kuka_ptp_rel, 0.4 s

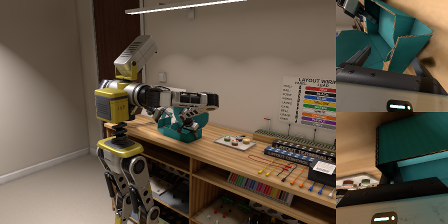R joints 84 42 -117 114 35 -62 96, 471 -169 34, 54 -2 -84, 4 100 0, 9. L joints 51 51 -71 96 109 -37 24, 476 92 77, 23 -80 -56, 2 58 -82, 110. Torso joints 470. Base. Camera -851 -1157 647, 70 66 -26, 68 -73 -1

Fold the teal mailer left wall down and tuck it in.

R: GRIP(6.3)
L: PTP_REL {A1 3.30, A2 -1.42, A3 -1.73, A4 2.66, A5 -4.96, A6 0.69, A7 8.13}
L: GRIP(109.8)
